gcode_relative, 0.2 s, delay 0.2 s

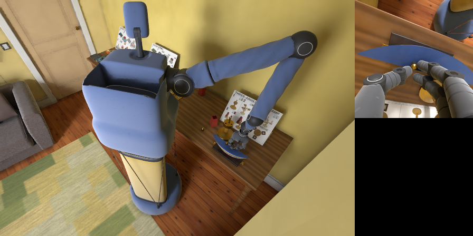R 116 -653 931, 11 6 -99, 26 96 8, 5, tips 0 -15 177, 15 16 178, -15 8 178. Base. Camera -738 -439 2082, 65 17 -74, 25 -97 0

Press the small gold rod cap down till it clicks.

G91 G1 X0.7 Y0.2 Z2.7 A0.0 B0.0 C0.0 S0.0
M100 (thumb) 0.0 -0.4 0.5
M100 (middle) 0.0 1.2 0.5
